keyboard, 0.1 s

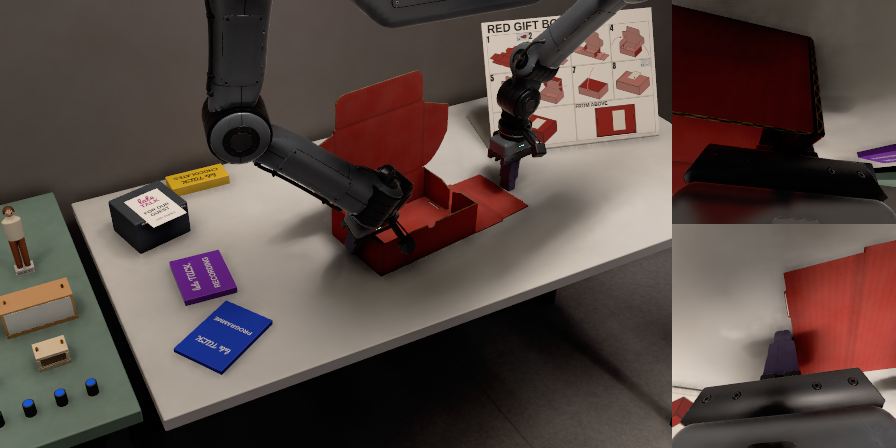R 365 1033 1568, 0 100 0, -82 0 -57, 0. L 29 1022 1339, -27 88 39, -82 0 -57, 13. Base. Camera 1045, -1 59 81, 100 1 0

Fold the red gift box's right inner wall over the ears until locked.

R> a3 f1 s2 L> x9
